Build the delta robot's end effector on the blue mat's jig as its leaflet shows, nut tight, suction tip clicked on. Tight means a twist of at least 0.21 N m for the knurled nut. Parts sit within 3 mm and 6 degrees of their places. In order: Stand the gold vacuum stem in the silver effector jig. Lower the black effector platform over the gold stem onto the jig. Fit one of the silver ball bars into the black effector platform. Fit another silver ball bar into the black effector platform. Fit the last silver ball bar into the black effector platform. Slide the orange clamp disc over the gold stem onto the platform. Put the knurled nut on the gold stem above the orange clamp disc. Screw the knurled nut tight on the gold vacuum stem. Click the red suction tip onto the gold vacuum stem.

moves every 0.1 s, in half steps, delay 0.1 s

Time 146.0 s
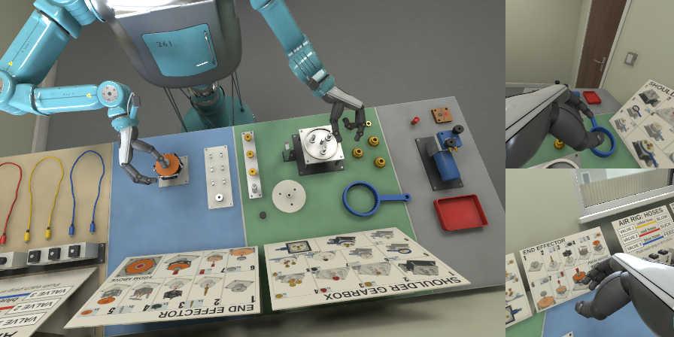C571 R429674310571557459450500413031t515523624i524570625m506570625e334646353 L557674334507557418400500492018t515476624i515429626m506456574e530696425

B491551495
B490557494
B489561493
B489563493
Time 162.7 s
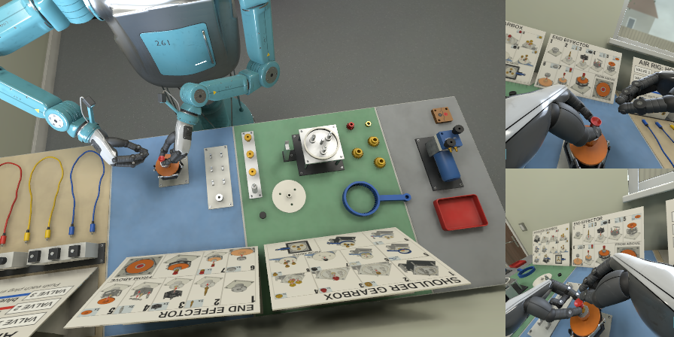C571 R409686327580557516519500402000t516542624i524552625m506550625e306637378 L420700328426555460456505589002t515466624i516442626m507455563e497703411

hold
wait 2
R484500496t500501499i500501500m500500499
R468498490t500492500i500509501m500509500 Lt501487496i503514495
R465496485t499482500i500514501m500519501 Lt500496499i501505499
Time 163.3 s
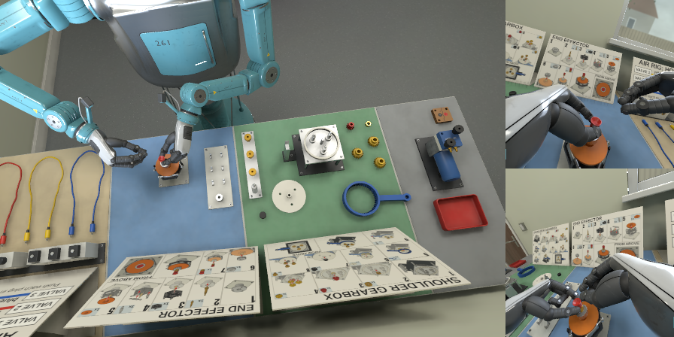C571 R407686327580558516519500402000t516542624i524553625m507551625e306636378 L420700328426555460456505589002t515466624i516442626m507455563e497703411

R473492485t499479501i500518501m500520501 Lt500501500i500499500
R477492484i500514500m500515500 L500498500498502499500t500501500i499499500
R476490482t500492500 L500500500t500502500i499498500
R476490482 Lt500502500i499498500
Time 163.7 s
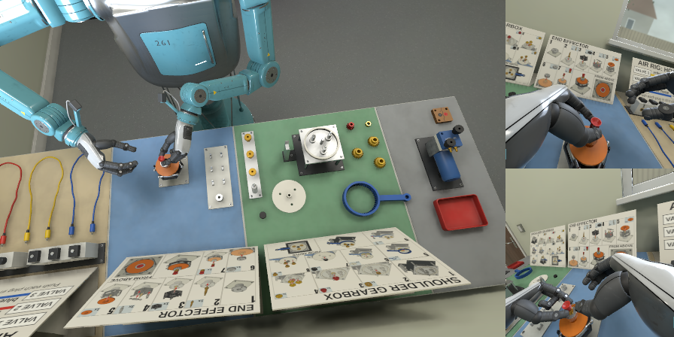C571 R401685323580557516519500402034t515522625i524571626m507571625e305629379 L420700328426555460456506590006t514468624i516441626m507455563e498703411

R479492485 Lt500505500i499493499m500500502
R482494488e494504510 Lt501509500i500490499e505496496
R483494490 L502498501t501506500m500501507
R484494488 L514496506i500495500m500501504
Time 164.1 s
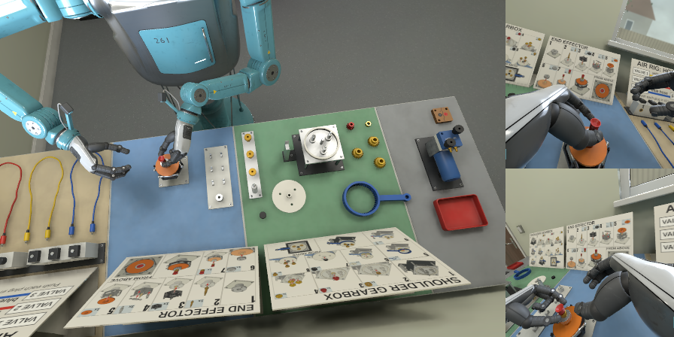C571 R398685321580557517520501402037t515521624i524573626m507573625e307623378 L420700328426555460456506590015t515475624i515433625m507455565e498701412

L528476511m500501508
R496494501 L551474519t500506500i500494500
L569472516t500508500i500492500m500500502
L577474510m499500502e569486510
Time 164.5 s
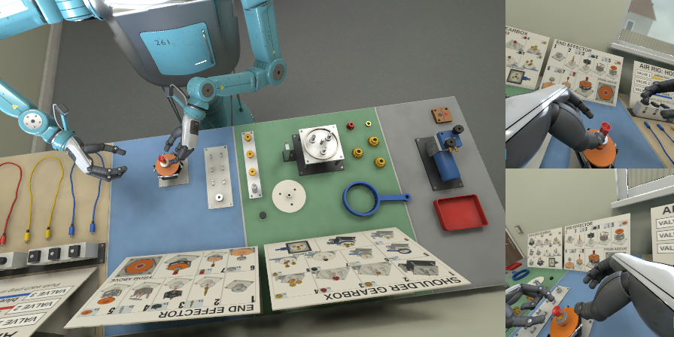C571 R396683320580558516519500402037t515521624i524573626m507573625e305625380 L428696331426555460456506590021t515478624i515428625m507457573e503702412

L574478506502500501500e569482508
L559484502e554484508
L540490501m500500501e536488509
L521496500500498500500e518494505
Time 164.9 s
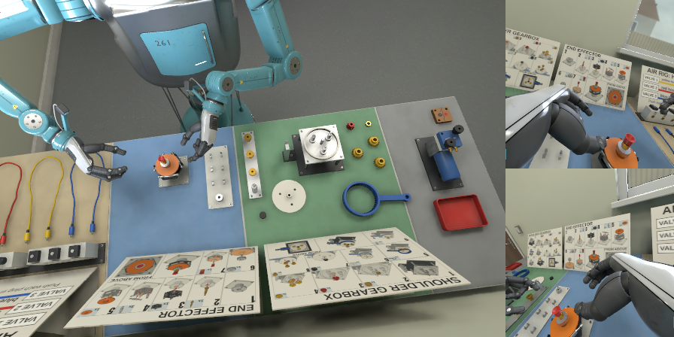C571 R396683320580558516519500402037t515521624i524573626m507573625e305625380 L442692332426555461456505590029t515484624i515422625m506457574e517699415

hold
hold
hold
hold
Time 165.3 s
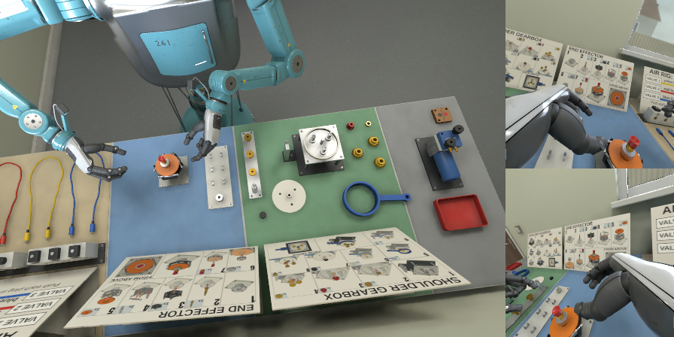C571 R396683320580558516519500402037t515521624i524573626m507573625e305625380 L443691332426555460455505589030t515484624i515422625m506457574e519698415

hold
hold
hold
hold
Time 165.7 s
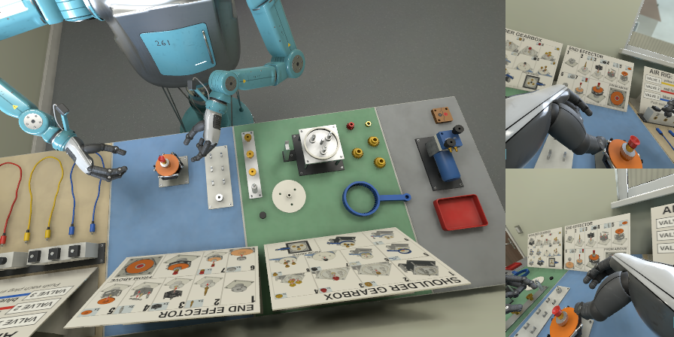C571 R396683320580558516519500402037t515521624i524573626m507573625e305625380 L443691332426555460455505589030t515484624i515422625m506457574e519699415

hold
hold
hold
hold
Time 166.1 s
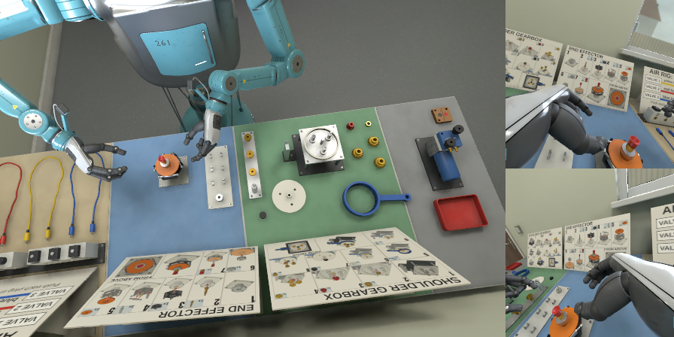C571 R396683320580558516519500402037t515521624i524573626m507573625e305625380 L443691332426555460455505589030t515484624i515422625m506457574e519699415

done
